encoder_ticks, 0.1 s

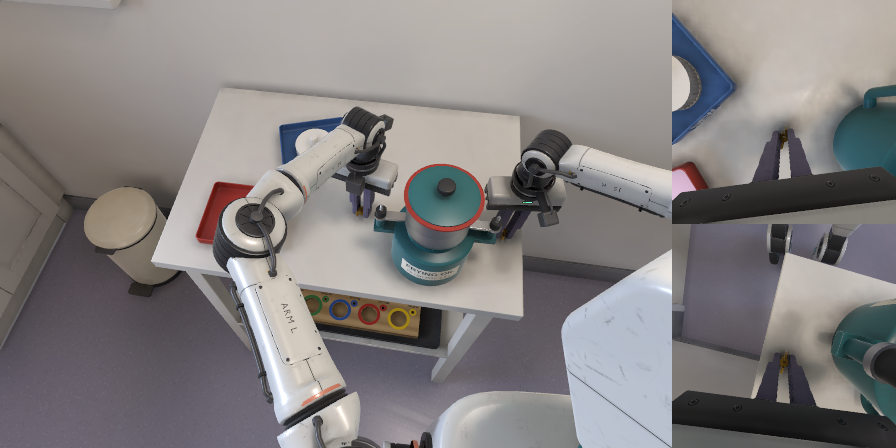R joints 96 5 -113 63 -74 73 -128, 544 -28 16, 0 0 -100, -4 100 0, 15. L joints 98 34 -115 67 -75 74 12, 576 270 17, 0 0 -100, -31 -95 0, 14. Torso joints 355. Base. Camera 49 233 890, 48 9 -87, 10 -99 -5
3144,2108,764,2764,1212,2882,591,15,3161,2431,736,2813,1192,2886,2184,14,355,0,0,2048

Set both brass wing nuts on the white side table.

3140,2107,763,2763,1209,2878,592,0,3157,2432,735,2816,1189,2880,2187,0,355,0,0,2048
